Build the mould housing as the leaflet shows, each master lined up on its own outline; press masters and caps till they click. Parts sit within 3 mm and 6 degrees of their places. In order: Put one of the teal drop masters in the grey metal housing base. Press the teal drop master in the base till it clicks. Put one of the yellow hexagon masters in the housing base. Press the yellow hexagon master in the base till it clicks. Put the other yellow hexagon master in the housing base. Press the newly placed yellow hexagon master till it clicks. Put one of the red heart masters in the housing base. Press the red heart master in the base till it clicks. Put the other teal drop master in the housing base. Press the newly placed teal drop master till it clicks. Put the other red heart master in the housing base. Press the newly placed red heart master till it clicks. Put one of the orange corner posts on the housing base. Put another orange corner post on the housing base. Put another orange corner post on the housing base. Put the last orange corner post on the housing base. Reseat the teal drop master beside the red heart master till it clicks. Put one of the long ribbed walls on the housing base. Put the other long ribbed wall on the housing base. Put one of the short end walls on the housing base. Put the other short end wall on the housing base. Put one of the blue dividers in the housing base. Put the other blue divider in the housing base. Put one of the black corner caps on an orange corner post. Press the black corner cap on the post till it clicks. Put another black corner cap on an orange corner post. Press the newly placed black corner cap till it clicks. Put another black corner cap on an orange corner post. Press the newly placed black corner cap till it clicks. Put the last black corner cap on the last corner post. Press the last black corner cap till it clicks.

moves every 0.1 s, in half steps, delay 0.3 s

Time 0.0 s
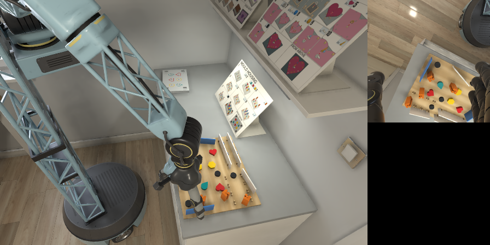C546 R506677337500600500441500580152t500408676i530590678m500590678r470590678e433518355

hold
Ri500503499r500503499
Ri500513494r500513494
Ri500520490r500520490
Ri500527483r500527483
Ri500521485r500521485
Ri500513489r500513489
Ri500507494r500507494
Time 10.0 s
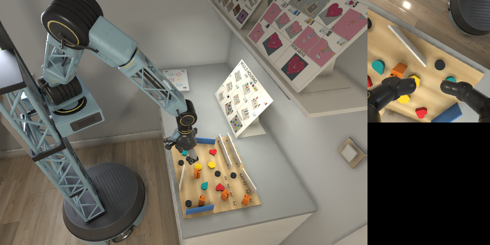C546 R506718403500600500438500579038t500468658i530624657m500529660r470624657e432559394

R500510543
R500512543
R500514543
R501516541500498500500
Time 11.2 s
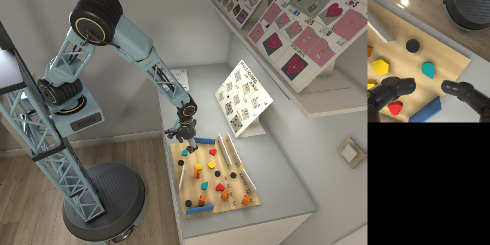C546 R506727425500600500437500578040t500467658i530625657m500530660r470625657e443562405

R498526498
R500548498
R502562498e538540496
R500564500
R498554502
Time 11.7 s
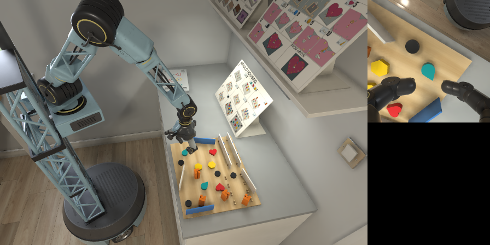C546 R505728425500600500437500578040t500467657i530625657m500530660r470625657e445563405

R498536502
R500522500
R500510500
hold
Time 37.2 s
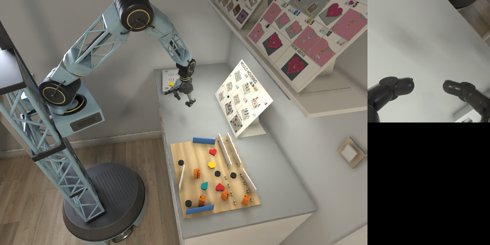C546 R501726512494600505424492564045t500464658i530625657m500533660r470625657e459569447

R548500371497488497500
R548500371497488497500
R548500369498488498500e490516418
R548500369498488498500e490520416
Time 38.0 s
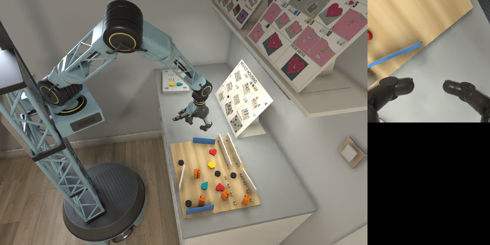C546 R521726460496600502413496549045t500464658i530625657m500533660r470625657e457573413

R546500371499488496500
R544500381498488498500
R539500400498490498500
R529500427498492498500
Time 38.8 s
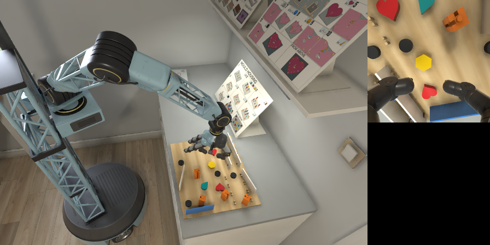C546 R540726410499600501405499533045t500464658i530625657m500533660r470625657e453584387

hold
hold
R500512500
R500526500
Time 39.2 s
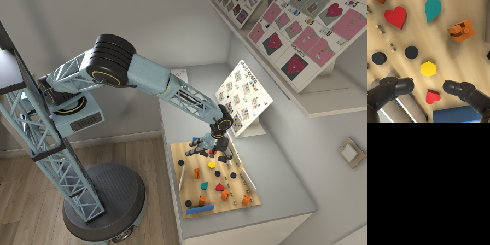C546 R541726407500600500405500532045t500464658i530625657m500533660r470625657e453585386

R500548500
R500562498e522538493
R500564498e522540493
R500554500e519532498
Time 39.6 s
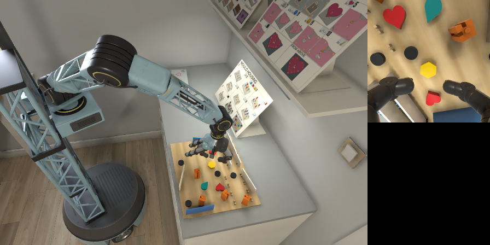C546 R541729407500600500405500532045t500464658i530625657m500533660r470625657e454586386

R500536502e512520501
R500522502e506512499
R500510500e504506501
R498504500e502502500
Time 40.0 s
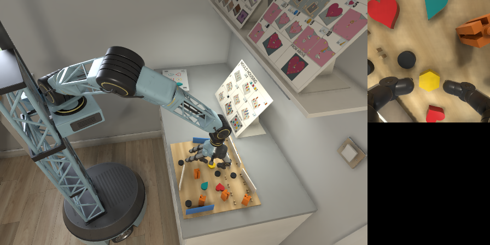C546 R541741406500600501405499532045t500464658i530625657m500533660r470625657e458593385

hold
hold
hold
Rt500502500m500497500
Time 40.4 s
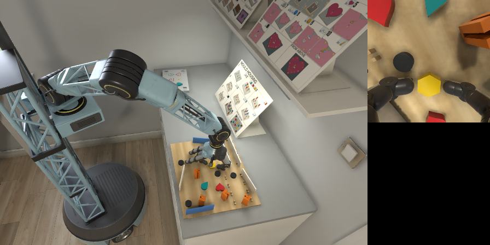C546 R541744407500600500405500532045t500464658i530625657m500533660r470625657e459595385

Rt500503500m500495500
hold
Rt500505501m500496501
Rt500505501m500496501
Rt500505500m500496500
Rt500499500m500499500
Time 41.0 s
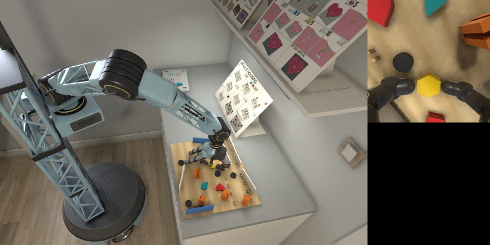C546 R541744407500600500405500532039t500467657i530625657m500529659r470625657e459595385

R500502500t500500499i500499501m500497499r500498502
Rt500502498i500496504m500494497r500493506
Rt500504498i500491507m500493497r500493506
Rt500505499i500491507r500492506
Ri500492506r500492506
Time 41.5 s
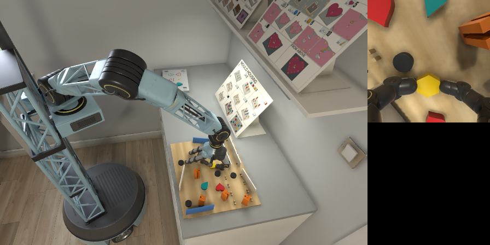C546 R541743407500600500405500532034t500470658i530625657m500527660r470625657e459595385

Ri500492506m500494498r500492506
Ri500492506r500492506
Ri500492506r500492505
Ri500492505r500492505
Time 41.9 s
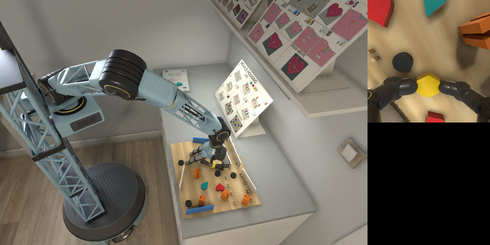C546 R541743407499600501405499532032t500470658i530618663m500525659r470618663e459595385

R502494498t500503499i500492505m500495499r500492505
R502484500t500502499i500492505m500496499r500492505
R501462506497502495500i500492505r500492505
R496442518499508496500i500493504m500496499r500493504
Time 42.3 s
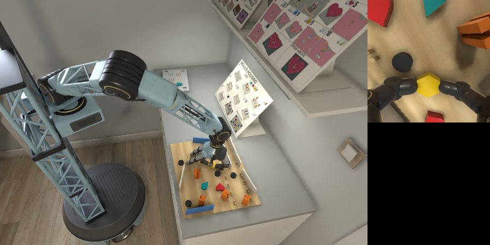C546 R541743407498600501405498532032t500470658i530615665m500526659r470614665e460596385

R491424541498522498500i500496502r500497502
R483422564500538500500t500502499i500500499r500501500
R479428594500552500500i500503498r500503499
R473440611502562500500i500504498m500497499r500503498
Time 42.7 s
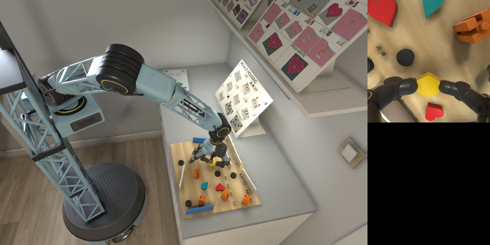C546 R541738407500600500406500533032t500470658i530606671m500526660r470606670e457590386

R470458624502570502500i500504498r500502498
R466474630502574502500r500502498
R466488632502574502500i500502499r500502499e504464599
R466494632502574500500r500502499e505470597
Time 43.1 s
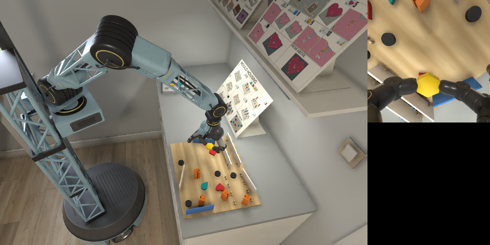C546 R536722425501600500423500564032t500470658i530606670m500526660r470606671e454575400

R466498630502574500500
R469498628502574500500
R467500626502570500500
R468498622502568500500
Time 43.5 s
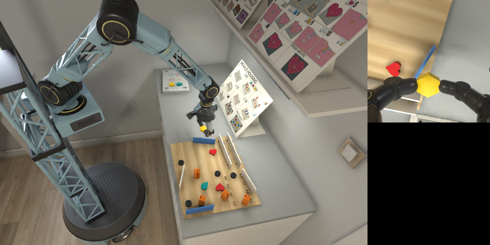C546 R529719451500600501465499594032t500470658i530609668m500526660r470609669e454567421

R469500618502568500500
R470500616502566500500
R470498616502564500500
R470498616502564500500
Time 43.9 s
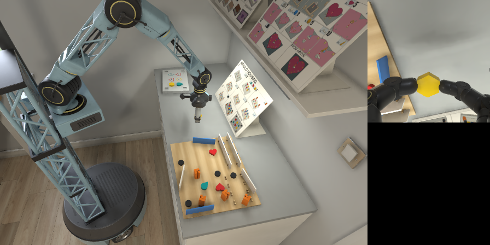C546 R523719476501600501515498599032t500470658i530610668m500526660r470609668e453562442

R470500616500564498500
R470500616500564498500
R470498616500564498500
R470498614502566498500
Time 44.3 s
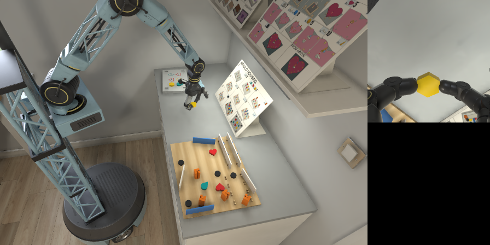C546 R516719499501600502559498581032t500470658i530610668m500526660r470609668e450561462

R470500614502566498500
R470500616500566498500
R470500616500564500500
R469502618500564498500
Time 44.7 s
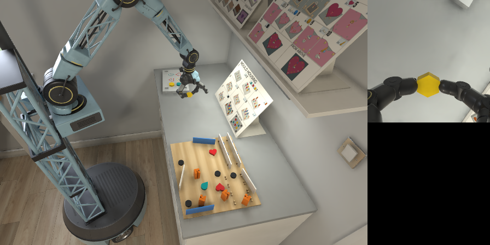C546 R511719520503600501586497551032t500470658i530610668m500526660r470609668e444561483

R469506620500568498500
R467510626500570498500
R467516628500572498500
R467522628500572498500
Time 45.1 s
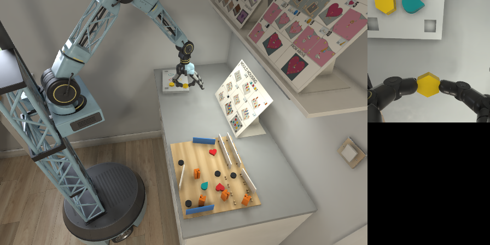C546 R504719546503600499600497501032t500470658i530610668m500526660r470609668e436565502

R467532628500572498500
R469540620500568498500
R474550599500556498500
R482552572502540498500
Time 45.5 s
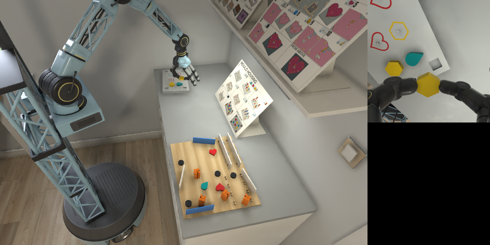C546 R498721568504600497591496458032t500470658i530610668m500526660r470609668e426574523

R491548539502522498500
R496536516502510500500
R500520502
hold
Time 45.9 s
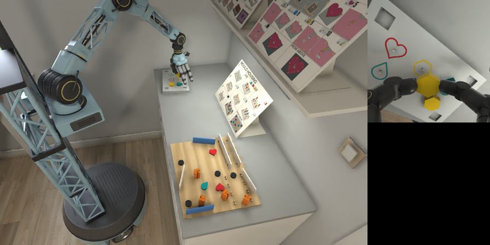C546 R491731592503600495562495421032t500470658i530610668m500526660r470609668e420589539

hold
hold
hold
hold
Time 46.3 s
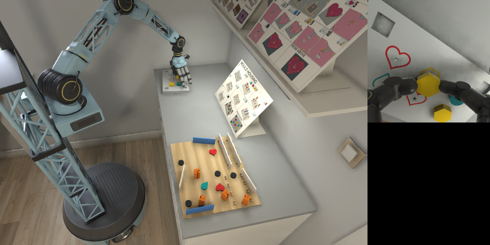C546 R491737594502600496558495419032t500470658i530610668m500526660r470609668e420593541

R500498498500502500500
hold
hold
Rt500501500i500501499m500496498r500501499
hold
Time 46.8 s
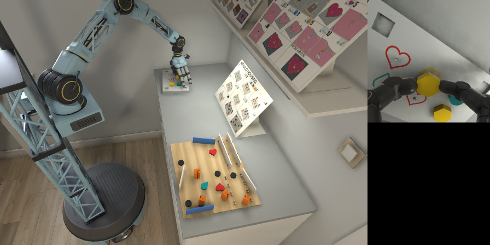C546 R491736594502600496557495418032t500470658i530610668m500526660r470609668e420593541

hold
R502504498m500497499r500501500
R507510497498500500500i500501499r500502499
R507512497i500502499m500498499r500502499
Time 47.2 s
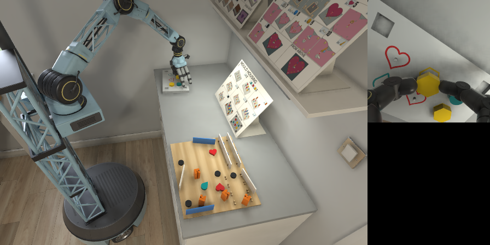C546 R491736594502600496557495418032t500470658i530610668m500526660r470610668e420592541

R502510498i500503498r500502499
R500506500r500502498
R500504500i500502499r500502499
R500504500i500502499r500502499
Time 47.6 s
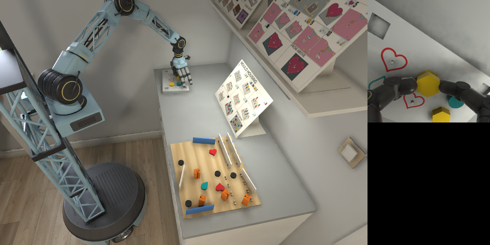C546 R492738593502600495557495418033t500470658i530612667m500526660r470612667e421594542

R500504500r500502499
R500504498t500501500i500501499
Rr500501499
hold
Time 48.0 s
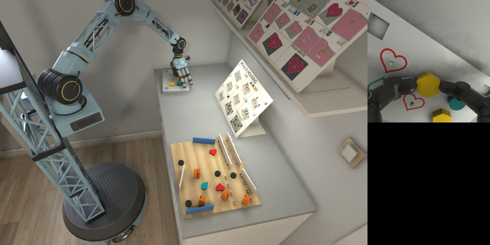C546 R492739593502600495557495418033t500470658i530615665m500526660r470615665e421595542

hold
R500500500m500499500
Rt500501500
Rt500499500m500501500r500499500
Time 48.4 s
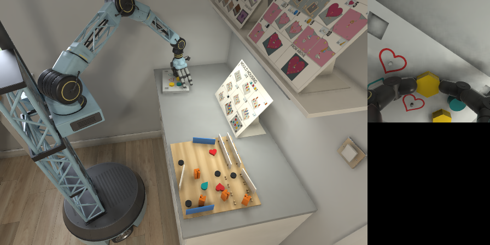C546 R492740593502600495557495418033t500469658i530615664m500526660r470616664e421595542

hold
Rt500498500m500501500
Rm500501500r500501500
Rt500497500m500503500
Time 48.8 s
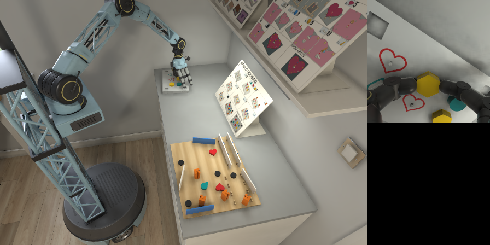C546 R492740593502600495557495418034t500469659i530616664m500526660r470616664e421595542

Ri500501499m500503500r500501500
Rt500499500i500505496m500503500r500504497
Ri500507495r500506495
R500498500i500506495r500506495
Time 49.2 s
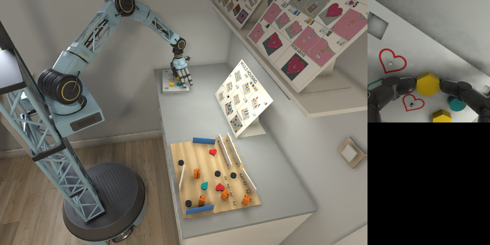C546 R492740593502600495557495418038t500467658i530616664m500529660r470616664e421595542

R500492500i500504497r500504496
R500484498r500503497
R501478494498500498500i500504496e497486493
R506476491497500497500i500502498r500503497
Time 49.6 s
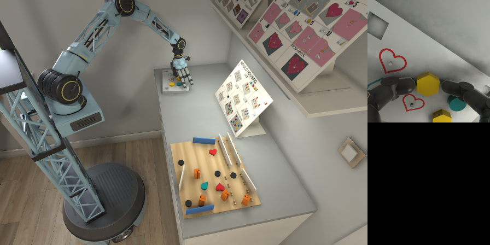C546 R492739593502600495557495418041t500466658i530622659m500531660r470623659e421595542

R512482482495500497500i500502498
R518492475495500495500
R516500473495500495500r500503497
R513504478495500495500
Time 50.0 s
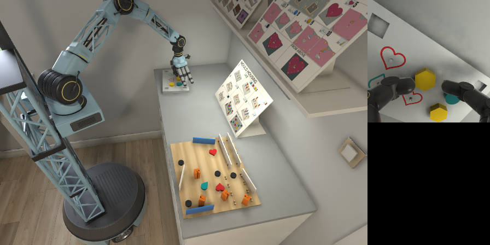C546 R493735592504600494557493418041t500466658i530622659m500531660r470621661e420593541

R507508487i500503497r500503497
R503514497r500503497
R500516500r500503497
R500522500r500506494
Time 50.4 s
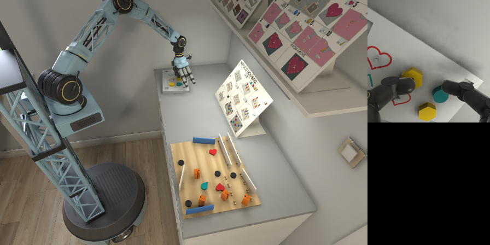C546 R496735587507599490557488419041t500466658i530623659m500531660r470619662e420592541

R500528498
R501532496
R503528495t500497504
Rt500496505
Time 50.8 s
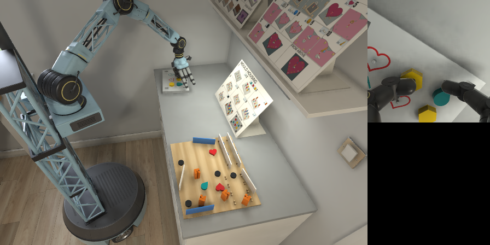C546 R496737588507599491557489419039t500468655i530622659m500531660r470618663e420593542

Rt500495506
Rt500495507
Rt500494508m500501500
R503508495t500491509m500503500
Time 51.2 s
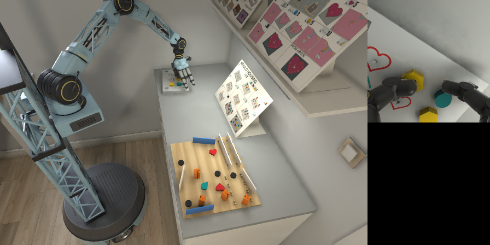C546 R496738588507600493557490419038t500469653i530622659m500531660r470619662e421593541

R503482495t500490509
R505466485494492499500t500490508
R507458469494478499500
R514460438494458499500t500502498
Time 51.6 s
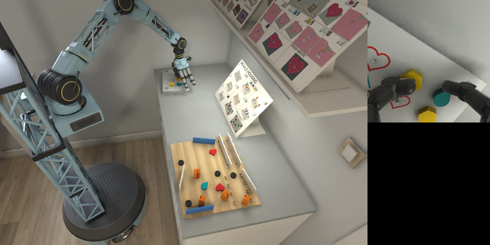C546 R496737587506600492557490419043t500466657i530622659m500533660r470619662e421593541

R522466413496442501500t500505495
R526474395495430503500
R528478385496424501500
R527484383494422501500
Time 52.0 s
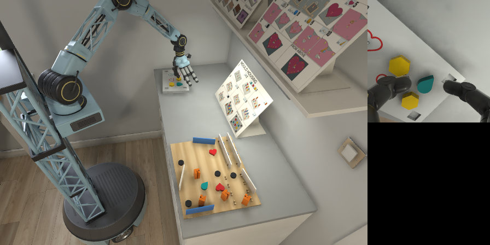C546 R498730581508599491569488428051t500459663i530622659m500534660r470619662e421586536

R528490383494422501500
R528494385494424501500
R528498385496424501500
R525498391496428499500
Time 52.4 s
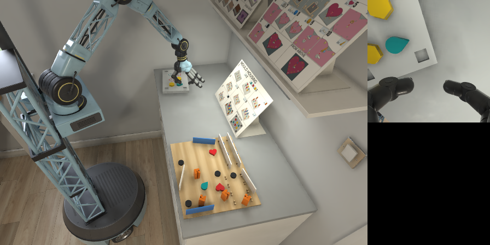C546 R504725556512599493597486480046t500464658i530622659m500534660r470619662e428573520

R525500397496432499500
R524500405496436499500
R522500411496442499500
R521500417497446497500
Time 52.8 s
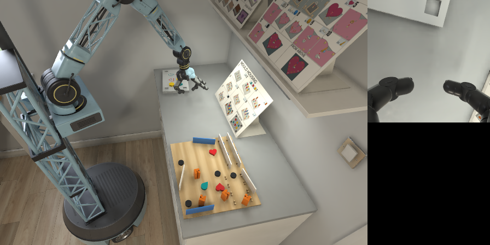C546 R510725534515599498594486532046t500464658i530622659m500534660r470619662e437565501

R518500420498446498500
R520500422498448498500
R520500422498450498500
R519502426498452500500e524500413
